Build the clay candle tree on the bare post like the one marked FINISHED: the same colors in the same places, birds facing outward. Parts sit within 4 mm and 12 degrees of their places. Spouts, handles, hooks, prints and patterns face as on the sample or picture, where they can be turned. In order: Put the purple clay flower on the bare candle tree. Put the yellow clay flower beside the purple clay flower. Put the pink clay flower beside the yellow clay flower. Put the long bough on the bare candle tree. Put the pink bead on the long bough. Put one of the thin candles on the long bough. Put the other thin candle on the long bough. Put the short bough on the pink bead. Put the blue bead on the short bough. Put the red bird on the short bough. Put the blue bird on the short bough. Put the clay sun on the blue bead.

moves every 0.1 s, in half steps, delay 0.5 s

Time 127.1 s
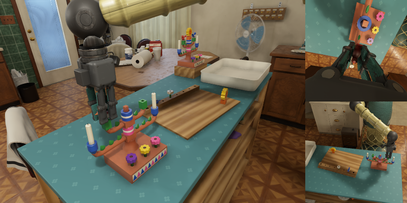C526 R465563360500600500572500431019e582483379

R502488499
R500476500
R500454500
R502436506e510482497
R511434529e520484510
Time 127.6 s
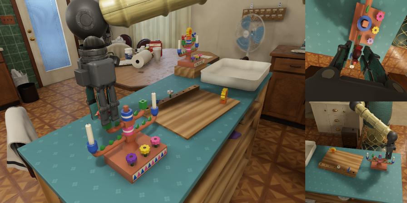C526 R465563360500600500572500431035e582483379

R521446554500498500500e529486523
R528468576500486500500e534494537
R530488582500474500500e536506546
R529502578500468500500e532514548
R525508568500466500503e529516543
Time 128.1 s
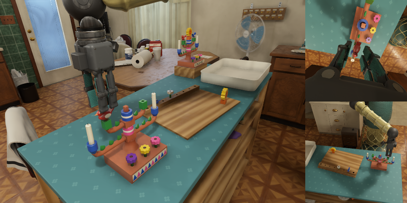C526 R466550362500600500572500431035e585479379

R523510562500464500500e525516538
R524512561502462499500e524518537
R524514561502462499500e524520537
R523516562500464500500e524520537
R523518562500464500500e524522537
